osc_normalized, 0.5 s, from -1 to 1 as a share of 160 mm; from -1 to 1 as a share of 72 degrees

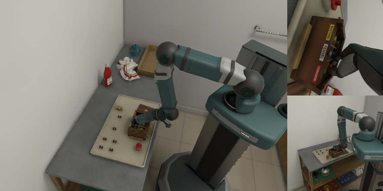R 247 -411 75, -23 -77 -60, 97 -25 -5, 5, tips 16 32 124, 16 60 125, 7 44 69. Base. Camera 810 160 1047, -51 -49 -70, -74 67 6

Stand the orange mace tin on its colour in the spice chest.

[0.011, 0.045, 0.150, 0.000, 0.001, 0.010, 0.87, 0.000, 0.000, 0.000, -0.007, 0.006, 0.007, -0.006, -0.001, 0.010, 0.000, 0.000, 0.000]
